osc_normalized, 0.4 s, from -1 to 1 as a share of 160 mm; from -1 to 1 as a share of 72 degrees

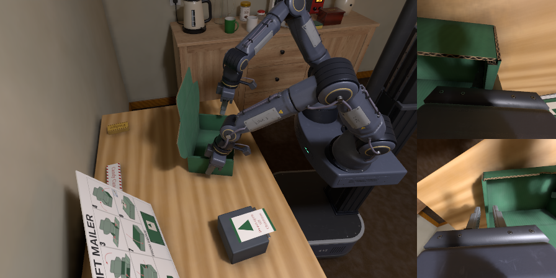R 520 -74 120, 18 -3 -98, 18 98 0, 28. L 594 166 23, 33 -6 -94, 19 98 0, 14. Base. Camera 627 787 758, -4 -73 -68, -100 6 -1

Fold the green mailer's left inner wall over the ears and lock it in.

[0.002, -0.001, -0.001, 0.000, 0.000, 0.000, 0.49, 0.001, -0.004, -0.006, 0.000, 0.000, 0.000, 0.75, 0.000, 0.000, 0.000]
